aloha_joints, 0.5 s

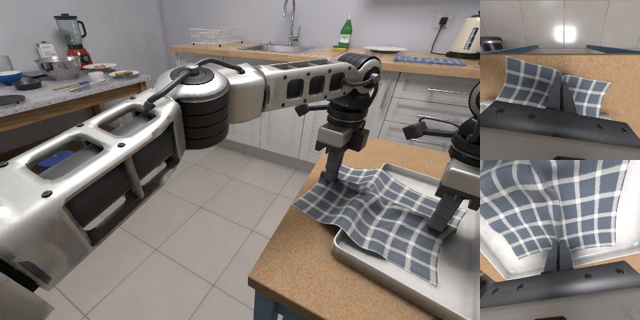R joints 119 18 -127 75 -55 74 149, 525 -120 36, 0 0 -100, 96 -28 0, 2. L joints 99 4 -99 42 -78 91 -69, 584 62 35, 0 0 -100, 96 -28 0, 3. Torso joints 231. Base. Head 28 31. Camera 119 42 327, 76 40 -52, 47 -88 0
[1.734, 0.071, -1.720, 0.738, -1.357, 1.597, -1.199, 0.03, 2.070, 0.308, -2.217, 1.301, -0.964, 1.296, 2.605, 0.02, 0.231, 0.000, 0.000, 0.000, 0.485, 0.548]

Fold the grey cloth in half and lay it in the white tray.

[1.743, 0.066, -1.716, 0.733, -1.354, 1.607, -1.195, 0.05, 2.081, 0.317, -2.213, 1.310, -0.966, 1.295, 2.601, 0.04, 0.232, 0.000, 0.000, 0.000, 0.484, 0.549]
